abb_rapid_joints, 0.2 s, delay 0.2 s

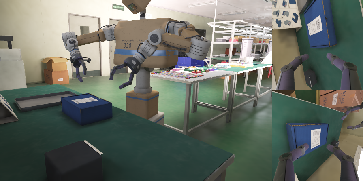R joints 68 49 -67 111 -55 -4 71, 439 -131 989, 29 65 -70, 18 68 71, 50, tips 0 -33 146, 0 33 147. L joints 65 39 -66 124 -67 -41 122, 446 115 984, 58 -42 -70, -62 33 -71, 50, tips 0 34 146, 0 -33 146. Torso joints 532. Base. Camera 1169 696 1159, -82 -53 -23, -55 84 1
T_ROB_R: MoveAbsJ [68.1,48.9,-66.7,110.8,-55.3,-4.2,70.8], vmax, fine, tool0;
T_ROB_R: g_MoveTo 49.9;
T_ROB_R: Set_thumb [0.0,-33.4,146.2];
T_ROB_R: Set_index [0.0,33.1,146.7];
T_ROB_L: MoveAbsJ [65.0,39.0,-65.7,123.8,-66.5,-41.2,122.3], vmax, fine, tool0;
T_ROB_L: g_MoveTo 50.0;
T_ROB_L: Set_thumb [0.0,33.6,145.9];
T_ROB_L: Set_index [0.0,-33.0,146.2];
Set_torso [532.3];
Set_base [0.0,0.0,0.0];

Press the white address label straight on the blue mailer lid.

T_ROB_R: MoveAbsJ [68.6,52.4,-65.4,112.2,-56.3,-1.2,70.7], vmax, fine, tool0;
T_ROB_R: g_MoveTo 50.0;
T_ROB_R: Set_thumb [0.0,-33.5,146.1];
T_ROB_R: Set_index [0.0,33.3,146.6];
T_ROB_L: MoveAbsJ [65.1,38.9,-65.7,123.7,-66.6,-41.3,122.3], vmax, fine, tool0;
T_ROB_L: g_MoveTo 50.3;
T_ROB_L: Set_thumb [0.0,33.7,145.8];
T_ROB_L: Set_index [0.0,-33.0,146.0];
Set_base [-0.1,0.0,0.0];
